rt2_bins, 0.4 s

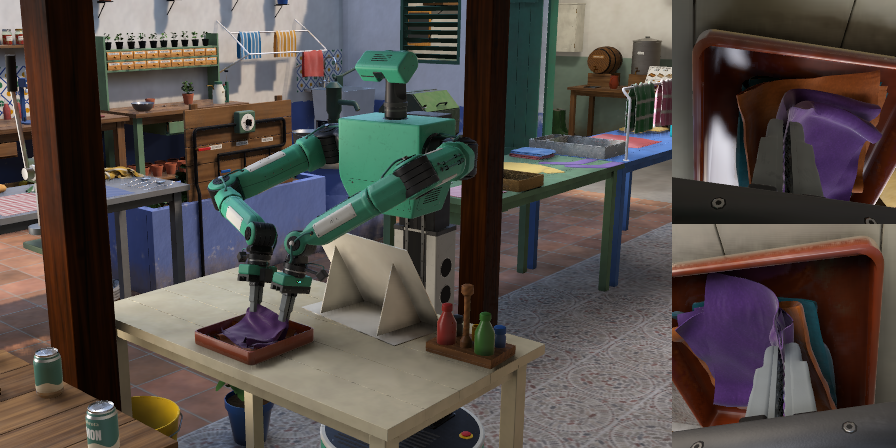R 648 -54 77, 28 13 -95, -96 5 -27, 3. L 651 62 76, 26 -7 -96, 96 -4 27, 3. Base. Camera 2280 1621 887, -74 -63 -24, -64 77 -1

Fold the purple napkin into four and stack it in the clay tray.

0 120 128 117 128 128 128 249 120 128 117 128 128 128 242 128 128 128
